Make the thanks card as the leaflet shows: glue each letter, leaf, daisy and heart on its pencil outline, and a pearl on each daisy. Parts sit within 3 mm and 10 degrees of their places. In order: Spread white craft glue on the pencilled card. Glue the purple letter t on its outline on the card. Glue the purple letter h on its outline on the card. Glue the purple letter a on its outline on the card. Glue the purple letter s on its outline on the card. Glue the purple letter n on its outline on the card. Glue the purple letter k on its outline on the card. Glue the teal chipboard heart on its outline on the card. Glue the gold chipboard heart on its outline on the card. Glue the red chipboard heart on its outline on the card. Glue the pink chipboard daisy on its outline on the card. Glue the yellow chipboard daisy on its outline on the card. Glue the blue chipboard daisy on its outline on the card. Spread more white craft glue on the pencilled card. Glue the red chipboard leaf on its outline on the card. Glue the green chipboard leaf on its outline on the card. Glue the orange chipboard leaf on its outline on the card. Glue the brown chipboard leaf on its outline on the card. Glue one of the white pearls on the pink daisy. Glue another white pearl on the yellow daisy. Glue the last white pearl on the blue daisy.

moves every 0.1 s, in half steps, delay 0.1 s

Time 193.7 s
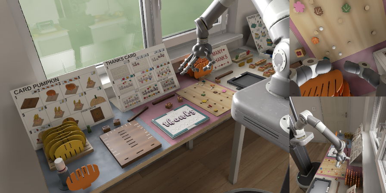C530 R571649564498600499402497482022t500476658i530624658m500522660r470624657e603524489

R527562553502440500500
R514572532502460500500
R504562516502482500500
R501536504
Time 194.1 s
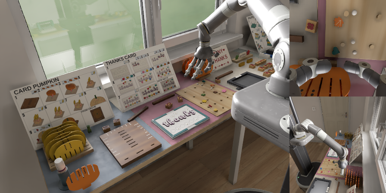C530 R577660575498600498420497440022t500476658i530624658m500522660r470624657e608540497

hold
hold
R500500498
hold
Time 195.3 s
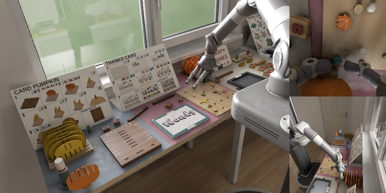C530 R577673575484598513421495438022t500476658i530624658m500522660r470624657e618542497

hold
Rt500501500i500501499m500498500
Rt500505500m500495500
hold
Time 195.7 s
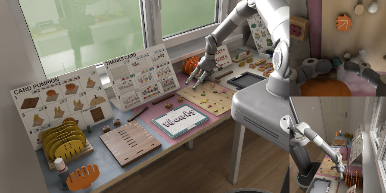C530 R577674575484598513421496438021t500476658i530623658m500521660r470624657e618542497

Rm500495500
Rt500504500m500495500
Rt500499500m500498499
R500502500t500501498i500499500m500495497r500496504
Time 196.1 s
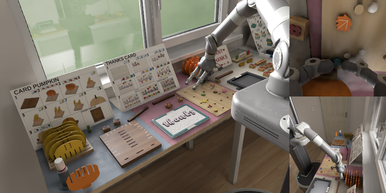C530 R577674575484598513421496438014t500480658i530623659m500517661r470624657e618542497

Ri500495504r500493506
Rt500503498i500493506m500494497r500493506
Ri500494505r500492506
Ri500494504r500492506
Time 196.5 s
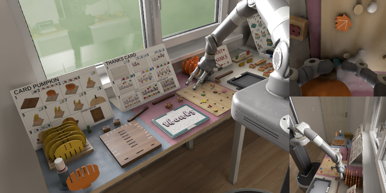C530 R577674575484598513421495438014t500479658i530618663m500516660r470618662e618542497

Ri500494504m500495498r500492506
Rr500492505
Ri500492506r500492505
R502490502
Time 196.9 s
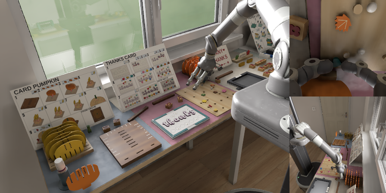C530 R577674575484598512422495438014t500479658i530616664m500517660r470609669e619542497

R502474500502500500500t500503499r500494503
R499452490500514500500i500496503r500496502
R493434477500532500500r500498501
R489444459500550500500i500501499m500496498r500501500e449414464
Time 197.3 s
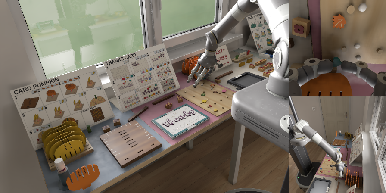C530 R577666574484598514417495445014t500479658i530610669m500516660r470602672e619537495

R490472441498566498500i500502498e425420463
R491490433496576499500e417434462
R495496428498580500500i500499500r500501499
R496498424498582500500i500496502
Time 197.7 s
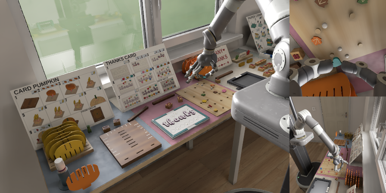C530 R575660561493598519400494493014t500479658i530611668m500516660r470604672e605520487

R496498418498586500500i500495503
R495500414496592501500
R495500414496594501500
R493500416498592500500
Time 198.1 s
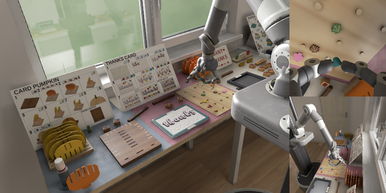C530 R575660545503598519414493550014t500479658i530607670m500516660r470604671e585511477

R488500421498592500500
R486502425498594500500
R483502432498594500500
R478502438498592500500
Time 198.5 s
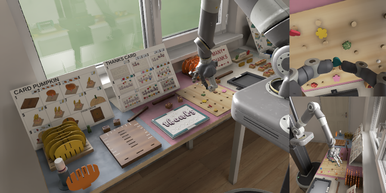C530 R573660527513598512469492595014t500479658i530606670m500516660r470605671e567508466

R473502445498592500500
R470502451498594502500
R467500460500592502500
R465500466500592500500
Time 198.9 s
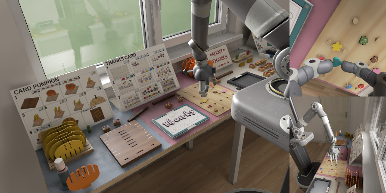C530 R567660515516599501540493591014t500479658i530606671m500516660r470605671e554510458

R460502471500592500500
R457502475502592500500
R455500480502592500500
R452500484502592500500
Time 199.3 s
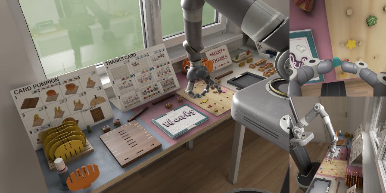C530 R557660507512599490594492534014t500479658i530606671m500516660r470605671e544515452

R452500484502592500500
R452500484502592500500e464526470
R454500484502592500500e464526468
R457504479502590500500e470522470
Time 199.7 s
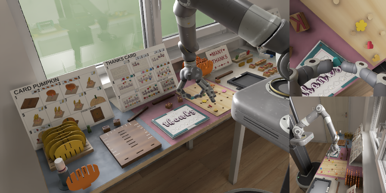C530 R546660504504599486593491464014t500479658i530606671m500516660r470605671e536520445

R463518477500582500500e479518478
R471534478500568500500e480524486
R484542486500542500500
R495540491500518500500
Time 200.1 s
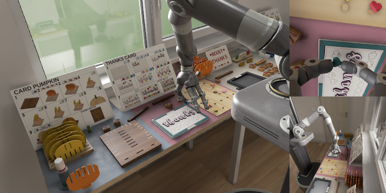C530 R538665499497599486558491419014t500479658i530606671m500516660r470605671e530526440

R500524498
R502508500
hold
hold
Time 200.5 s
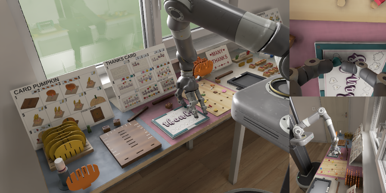C530 R538670498496599486554491416014t500479658i530606671m500516660r470605671e528530441

R500500500501498496500m500497499r500501500
R500502500505498489500i500501499r500502499
R500506498506498487500t500502499i500502498r500504498
R500510498506496487500i500504498r500504497
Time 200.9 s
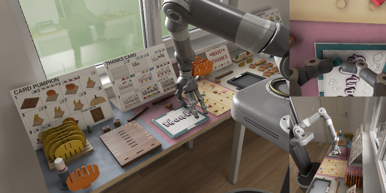C530 R538670498501599489555490417014t500479658i530606670m500517660r470606671e526531438

R500512500505498491500i500505497m500498499r500505497
R498512500i500505497r500505497
Ri500503498r500504497
Ri500503498r500503498
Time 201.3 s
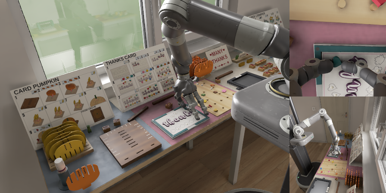C530 R538672498506599491555489417014t500479658i530612667m500517661r470612667e523534434

Ri500503498
Rr500503498
Rt500501500m500498499r500501499
Ri500499500m500499500r500499500
Rt500499500i500499501m500501500r500499501
Rt500498500i500499501m500502500r500499501
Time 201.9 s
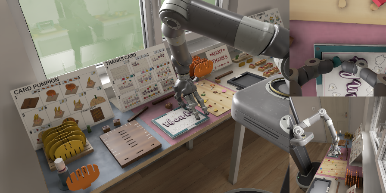C530 R538672498506599491555489417014t500479658i530615665m500517661r470615665e523534434

Rt500497500
Rm500502500
R502498500
R502482500
R502462500500496500500t500497500i500503498m500504500r500503498
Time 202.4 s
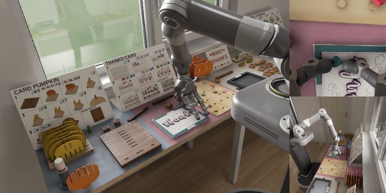C530 R538672498506599491555489417019t500477657i530613666m500519661r470614666e523534434

R514450496500474502500t500498500i500507495r500507495
R530450494502450502500i500508493r500508493
R545468492502430502500i500507494r500507494
R551488487502416502500i500504496m500500499
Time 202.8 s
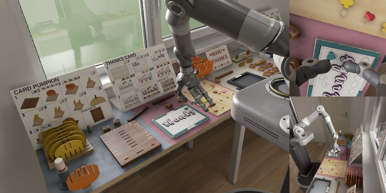C530 R543661497506600494575491435024t500475657i530620661m500523661r470620661e528524432

R555498487500410502500r500505496
R555498487500408502500
R557500487501408504500i500505496r500504496
R557500487499410504500
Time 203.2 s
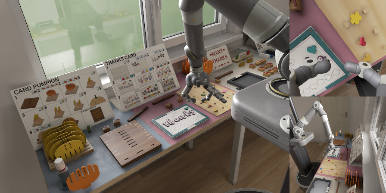C530 R555661495506600500600494499024t500475657i530619662m500522660r470623658e539512438

R557500489498410502500
R555498489498410502500i500504496
R551498489498416502500
R545500490498426502500
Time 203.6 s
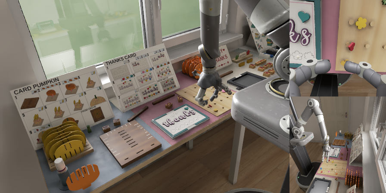C530 R567661492503600503577496563024t500475657i530622659m500522660r470625657e558502450

R533508492496444502500i500504496
R524514495498460502500i500503497
R512510498498480500500
hold
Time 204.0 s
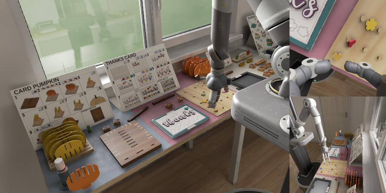C530 R574663490501600502547498588024t500475657i530621660m500522660r470625657e572499458

R500500500500500500500
Ri500503497
hold
R500500500500502500500
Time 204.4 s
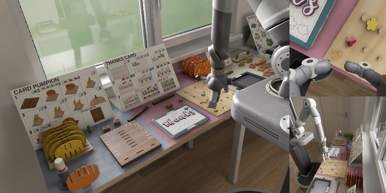C530 R574663491501600502546498589024t500475657i530620661m500522660r470625657e572500459

R500506500500512500500i500503497
R502516500500520500500
R502530502500516500500i500503497
R502538502500510498500i500506494
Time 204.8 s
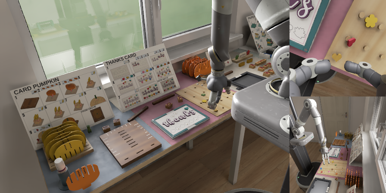C530 R574665490501600502554498584024t500475657i530618663m500522660r470625657e572501460

R500534500500506500500
R500524498i500507494
R502512500
Ri500503497
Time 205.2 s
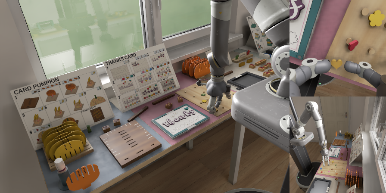C530 R574672490501600501557498582024t500475657i530620661m500522660r470625657e572506467

Ri500503497
Rt500504500m500496500
Rt500505500m500495500
hold
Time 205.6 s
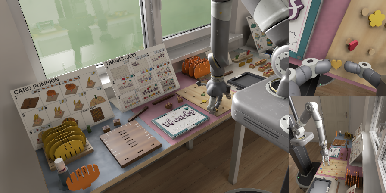C530 R574672491501600502557498582022t500476657i530621660m500521660r470625657e573507468

Rt500504500m500495500
Rm500495500
Rt500499500i500503497m500498499r500499501
Rt500501498i500500499m500495497r500495505
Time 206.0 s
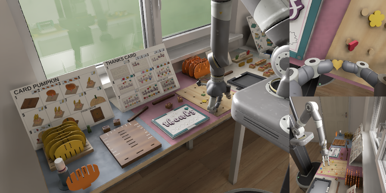C530 R574672491501600502557498582015t500479658i530621660m500518661r470625657e573507468

Rt500501498i500496503r500493506
Rt500504498i500494504m500495498r500493506
Ri500496503r500492506
Ri500498501r500492506
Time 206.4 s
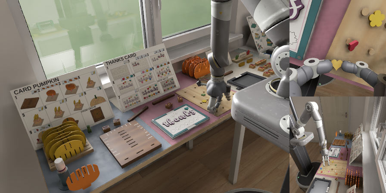C530 R574672491501600502557498582015t500478658i530612667m500517660r470618663e573507468

Rr500492506
Ri500502499r500492505
R500496500
R500482500
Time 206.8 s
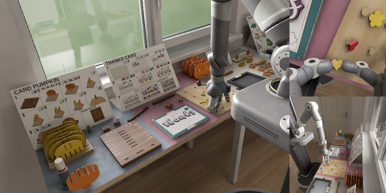C530 R574672491501600502557498582015t500479658i530607671m500517660r470610669e573507468

R494468501500502500500t500503499r500495502
R466458498500512498500i500503498r500496502e463474446
R433458498500522498500i500503498e445478434
R403474500502532498500e434496438
